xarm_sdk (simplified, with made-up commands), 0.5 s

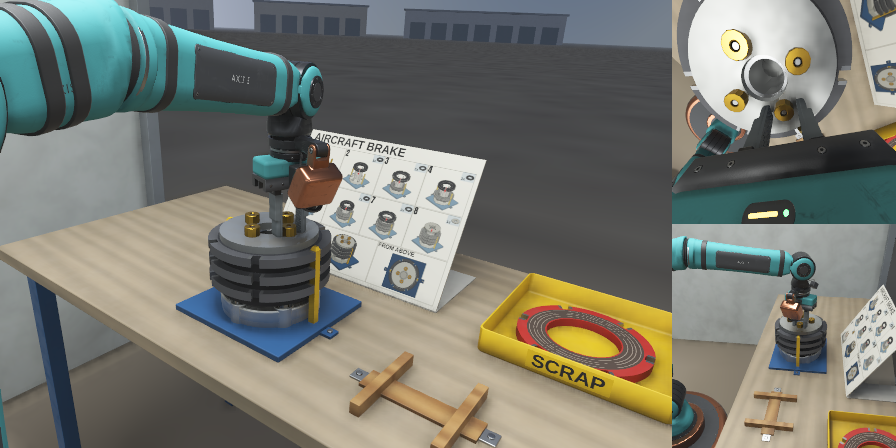R 629 -101 172, 0 0 -100, 73 -69 0, 34. Camera -147 -336 482, 92 18 -35, 21 -98 4
arm.set_servo_cartesian([628.8, -100.7, 172.3, -179.9, -0.1, 46.8])
arm.set_gripper_position(265)

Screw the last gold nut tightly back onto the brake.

arm.set_servo_cartesian([628.7, -100.7, 234.5, -179.9, -0.1, 46.7])
arm.set_gripper_position(574)
